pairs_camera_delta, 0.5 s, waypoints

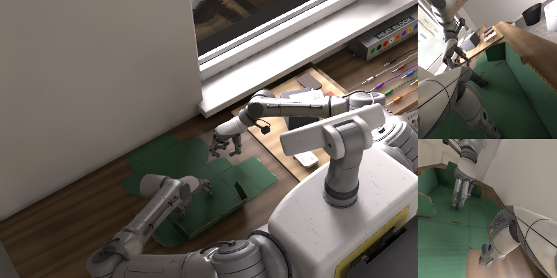R 53 57 2033, -8 77 63, -98 5 -18, 17, tips 16 27 122, 18 74 123, 7 47 80, -11 44 72. L -41 211 1929, 13 63 77, -68 62 -40, 104, tips 8 13 132, 25 -111 135, 7 -113 136, -11 -44 71. Base. Camera 2383, -8 -65 -75

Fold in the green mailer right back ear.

R: position x=-2 y=+0 z=+5 rotation rx=+0.0 ry=+0.1 rz=-0.1 grip=-1 thumb thumb_x=+0 thumb_y=+0 thumb_z=+0 index index_x=-1 index_y=+0 index_z=+1 middle middle_x=+0 middle_y=+0 middle_z=+0 ring ring_x=-1 ring_y=-1 ring_z=+0 | L: position x=+0 y=+14 z=+13 rotation rx=-1.3 ry=+0.1 rz=-0.2 grip=-10 thumb thumb_x=+1 thumb_y=-7 thumb_z=+1 index index_x=+0 index_y=-2 index_z=+0 middle middle_x=-4 middle_y=+0 middle_z=+1 ring ring_x=+0 ring_y=+0 ring_z=-1 | base forward=+0 left=+0 turn_left=+0.0
